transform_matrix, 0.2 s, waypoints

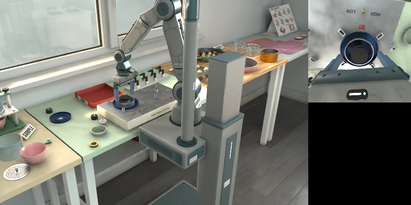R 388 120 108, -1 1 -100, -17 99 1, 109. Base. Camera -801 1013 795, 66 -61 -44, -69 -73 -1
matrix: -0.985 -0.172 -0.008 0.388 -0.172 0.985 0.010 0.120 0.006 0.012 -1.000 0.108; gripper: 0.109
base: 0.000 0.000 0.000

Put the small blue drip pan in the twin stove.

matrix: -0.985 -0.172 -0.013 0.398 -0.172 0.985 0.011 0.130 0.011 0.013 -1.000 0.134; gripper: 0.069
